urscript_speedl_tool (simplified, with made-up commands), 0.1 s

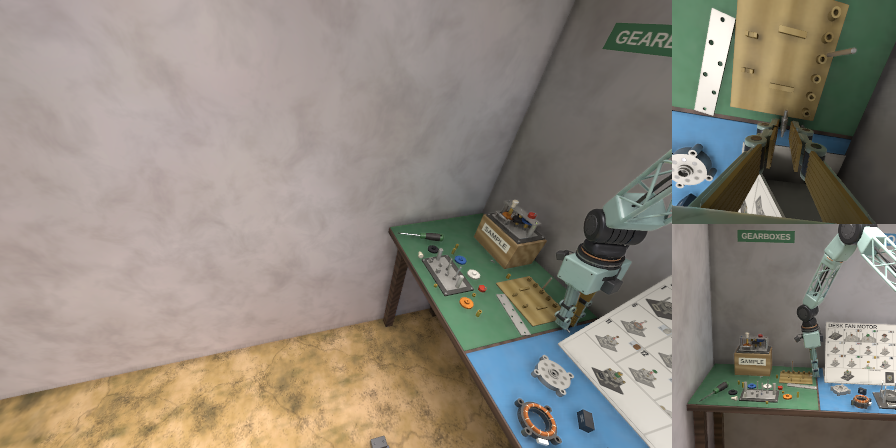R 715 741 441, 12 98 -15, 96 -7 29, 20. Camera 1598, 0 63 77, 100 0 0

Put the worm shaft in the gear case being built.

speedl(in_tool([0.010, 0.003, 0.035, 0.00, 0.00, 0.00]), a=5)
rq_move(226)
